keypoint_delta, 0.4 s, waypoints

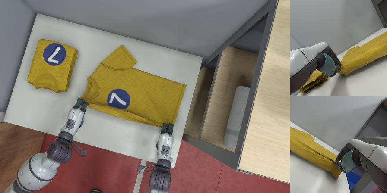R 104 1307 -53, 14 84 53, 21 -54 81, 0, tips 22 55 151, 30 71 154, 6 66 152. L -289 1305 55, 14 84 52, -21 54 -82, 0, tips 19 -53 151, 26 -69 154, 6 -67 153. Base. Camera 2134, 0 100 8, 100 0 0

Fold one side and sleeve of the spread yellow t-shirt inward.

R493528474502496507502495506t504526487i499477490m500494497 L494527474500496506500495506t507472487i502521491m501508496 B500500500
